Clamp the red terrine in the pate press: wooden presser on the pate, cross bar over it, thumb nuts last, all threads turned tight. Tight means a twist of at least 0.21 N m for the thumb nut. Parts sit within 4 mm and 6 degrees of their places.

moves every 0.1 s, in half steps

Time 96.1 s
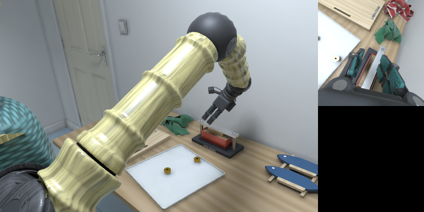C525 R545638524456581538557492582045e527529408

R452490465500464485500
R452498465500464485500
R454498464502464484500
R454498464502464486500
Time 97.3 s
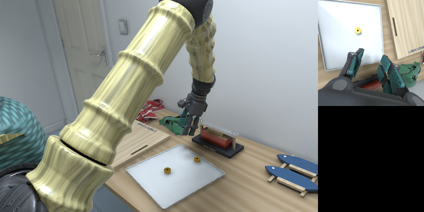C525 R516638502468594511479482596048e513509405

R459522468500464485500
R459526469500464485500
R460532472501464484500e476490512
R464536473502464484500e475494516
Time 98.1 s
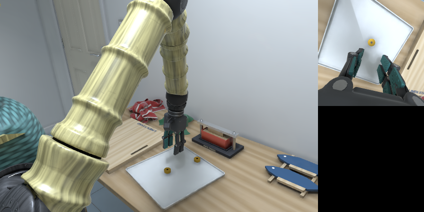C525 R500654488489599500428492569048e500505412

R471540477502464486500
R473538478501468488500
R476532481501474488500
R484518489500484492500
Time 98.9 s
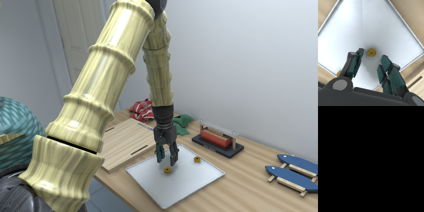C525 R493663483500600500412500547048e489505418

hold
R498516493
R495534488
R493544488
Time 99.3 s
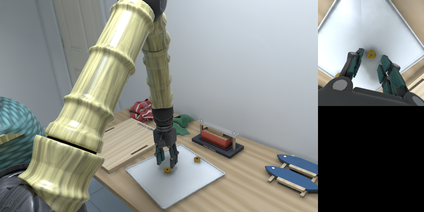C525 R493665482500600500412500547048e489507420

R496540493
R497532495
R498524499
R498512499
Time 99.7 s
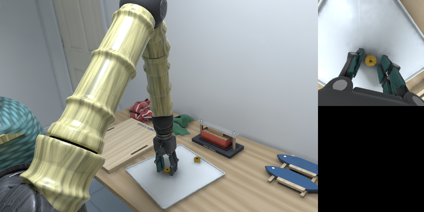C525 R492673481500600500412500547048e489511424

hold
hold
R500500500500500500465
hold
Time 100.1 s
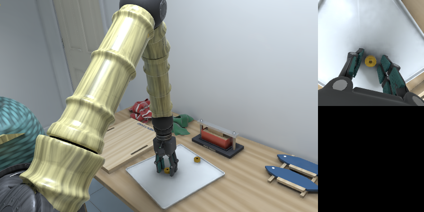C525 R492674481500600500412500547048e489511425

hold
hold
hold
hold
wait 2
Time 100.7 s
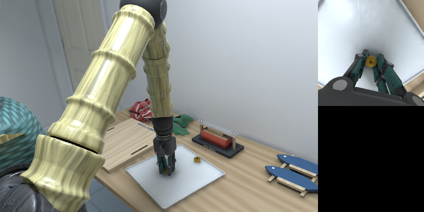C525 R492674481500600500412500547026e489511425

R500474500500498500500
R502446501500494500500
R502424501500484500500e519456447
R504416501500472500500e528458439
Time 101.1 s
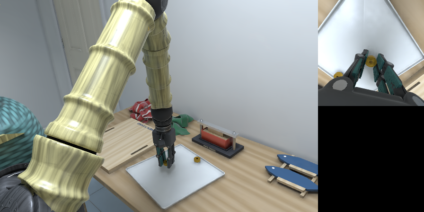C525 R492662481500600500408500540026e490505418

R518414509500466500500e535462435
R531416515499464502500e543474437
R547426524499462502500e555490445
R563442528500464500500e563506456
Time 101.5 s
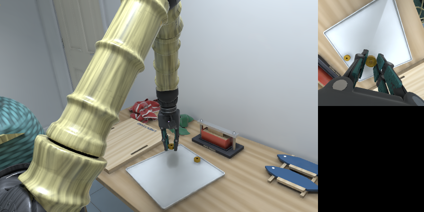C525 R500645485500600500401500513026e499499405

R575464536500464500500e567524471
R583480538500464500500
R584494541500464500500
R584500541500464500500
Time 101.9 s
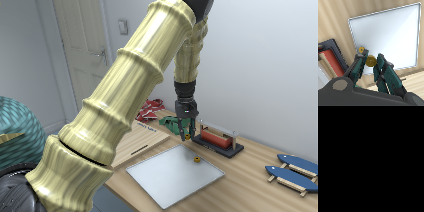C525 R518641493499600499401499486026e513507401

R585504539501464498500
R585506539502464499500
R584504541502464499500e554562501
R586504541500464500500e549564504
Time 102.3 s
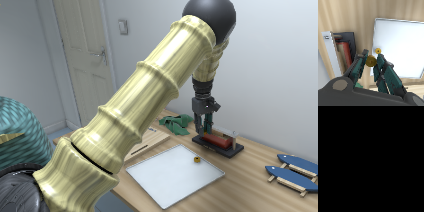C525 R536642502500600500408499460026e525519401

R586506539500464500500e541562510
R584504541501464498500e534560512
R582504540502464499500
R581504538502464499500
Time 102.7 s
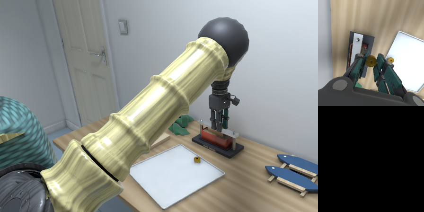C525 R555643511499600500422499437026e533533404

R566504531501472498500
R547502524501480498500
R523500513501488498500
hold
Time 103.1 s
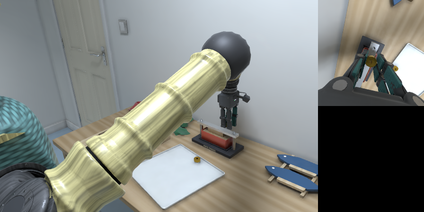C525 R564644515500600500432500427026e536541407

hold
hold
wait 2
R498498501
hold
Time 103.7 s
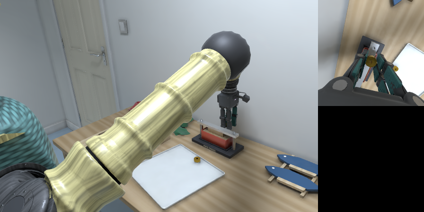C525 R563643515500600500431500427026e536541407

hold
hold
R513500489
R525502478
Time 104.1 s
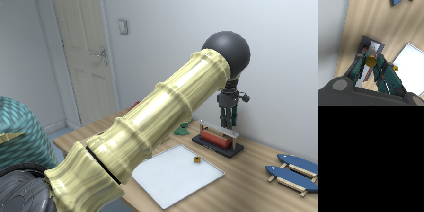C525 R564644514500600500432500427025e536541407

R528508475
R521512479
R509514490
R501512498
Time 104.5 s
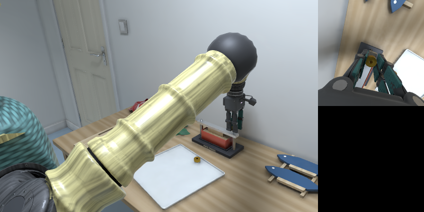C525 R569646510500600500431500427025e538542404

R500512500
R500512500
hold
R500502500
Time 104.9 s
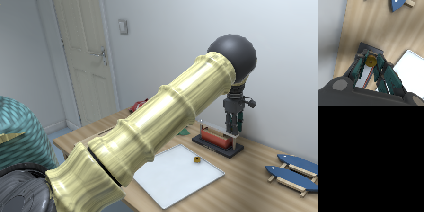C525 R569648510500600500431500427026e538543404

hold
hold
R500500500
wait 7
R500500500500544500504
R500502500500588500500
R500502500500604500500
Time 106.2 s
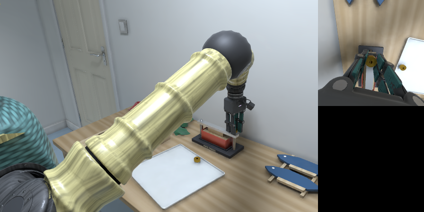C525 R569648510500600500408500460026e536541406

R498502499501606498500e473478521
R498502499499606498500
R498502499498604499500
R498500499498604499500
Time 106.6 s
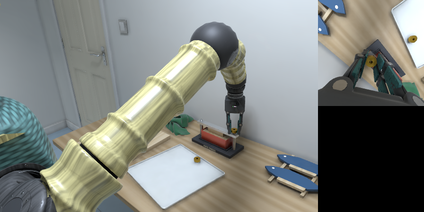C525 R569648510500600500404500527026e530536411

R498500499500604500500
R498500499501606498500
R498500501499606498500e462486531
R498500501498604499500
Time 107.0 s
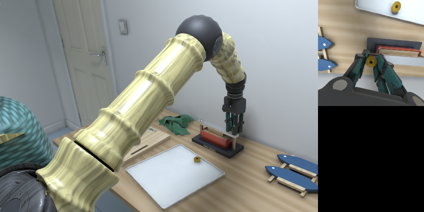C525 R569648510500600500460500592026e521532417

R498500501500604500500
R498500501500604500500
R498500501498604499500
R498500501499606498500
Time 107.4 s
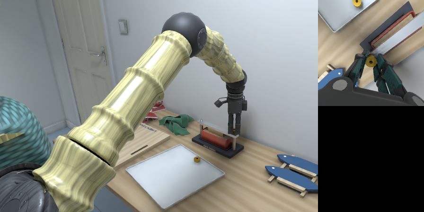C525 R569648510500600500536500593025e513530423

R498500501499606498500
R498500501501604498500e460500530
R498500501501604498500
R498500501500604500500
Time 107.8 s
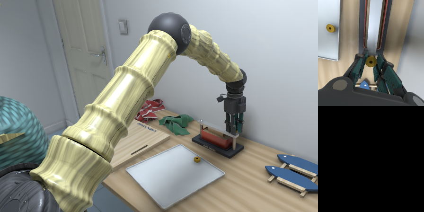C525 R569649510500600500591500541025e504530430

R498500501500604500500
R499500502501604498500
R499498502499598498500
R499498502499562498500
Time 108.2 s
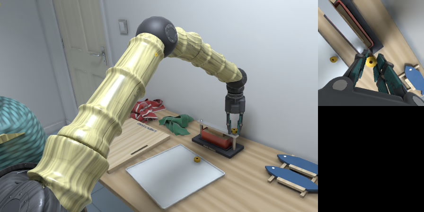C525 R569649510500600499596500471025e495532437

R499498502501522498500
hold
R499498502500500500500
hold
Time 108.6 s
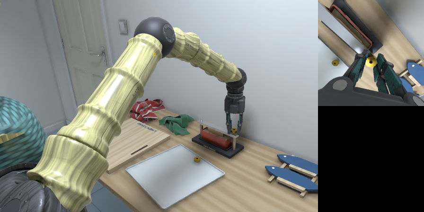C525 R569649510500600499594500466025e493533438

hold
R500498500500500500500
hold
hold
hold
R500498500500500500500
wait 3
R500500500500492500510
